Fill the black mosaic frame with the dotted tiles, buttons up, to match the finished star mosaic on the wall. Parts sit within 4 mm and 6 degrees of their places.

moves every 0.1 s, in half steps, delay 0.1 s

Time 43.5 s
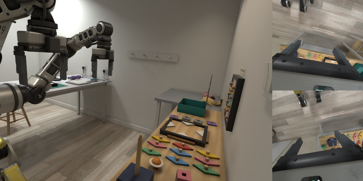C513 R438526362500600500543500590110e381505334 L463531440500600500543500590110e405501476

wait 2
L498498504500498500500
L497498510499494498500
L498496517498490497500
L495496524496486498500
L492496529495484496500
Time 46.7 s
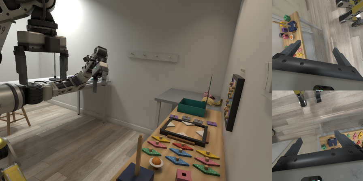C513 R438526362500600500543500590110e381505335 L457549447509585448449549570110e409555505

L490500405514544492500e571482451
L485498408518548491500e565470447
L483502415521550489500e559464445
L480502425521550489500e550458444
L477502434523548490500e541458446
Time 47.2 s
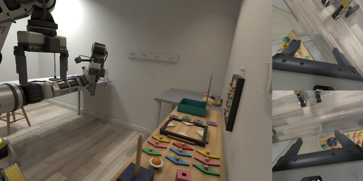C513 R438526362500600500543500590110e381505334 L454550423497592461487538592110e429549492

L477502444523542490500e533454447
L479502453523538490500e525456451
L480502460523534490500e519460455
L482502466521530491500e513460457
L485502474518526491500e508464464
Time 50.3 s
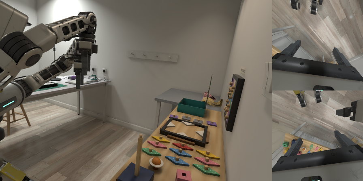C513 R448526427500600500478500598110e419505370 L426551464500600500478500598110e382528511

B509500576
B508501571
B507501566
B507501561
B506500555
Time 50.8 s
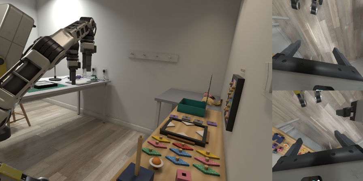C513 R439526453500600500452500588110e427505391 L408551483501600500452500588110e352528515

B505500547
B504500539
B504500531
R502500499 L503500500 B503500522
B502500513
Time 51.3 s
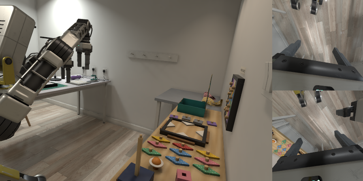C513 R430526467500600500438500579110e429505404 L395551492501600500438500578110e334528514

L502500499
B504500501
R502500499 B510500500
B518500500
B525500499
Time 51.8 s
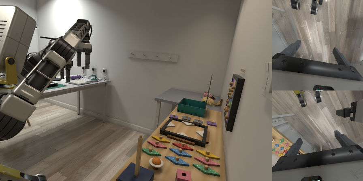C513 R430526470500600500436500577110e431505407 L394551494501600500436500577110e333528515

B532500499
B538500499
B544500499
B549500499
B554500498
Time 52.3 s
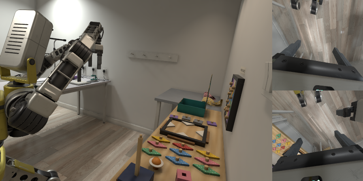C513 R444526481500600500437500577110e445505418 L409551505501600500436500577110e348528527

B559500498
B563500498
B567500499
B569500498
B571500498
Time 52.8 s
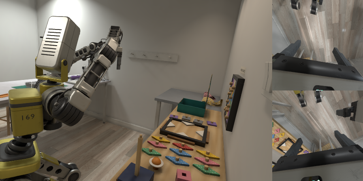C513 R470526501500600500437500578110e470505438 L434551525500600500437500578110e373528547

B572500498
B573500498
B573499498
B572499498
B570500498
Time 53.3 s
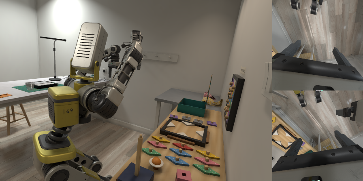C513 R501526526500600500438500578110e501505462 L466551550500600500438500578110e405528572

B568500498
B566500498
B562500498
B558500499
B553500499
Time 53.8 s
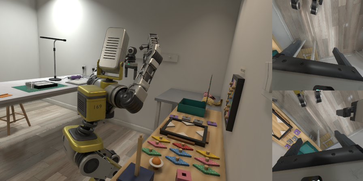C513 R530526548500600500438500579110e529505484 L495551572500600500438500579110e434528595

B548500499
B542500499
B536500499
B530500499
B524500499
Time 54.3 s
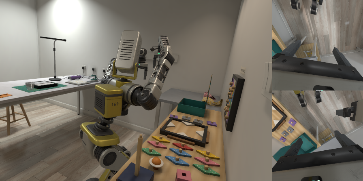C513 R550526563500600500439500579110e549505499 L515551587500600500438500579110e454528610

B517500499
B509500500
B503500499
B500500494
B501500485
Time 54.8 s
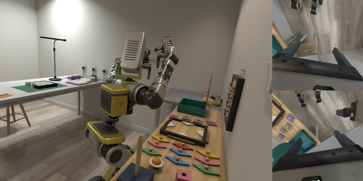C513 R557526567500600500439500579110e555505504 L522551592500600500439500579110e461528615

B502500476
L503500500 B504500468
B504500460
R502500499 L502500499 B505500452
B506500445
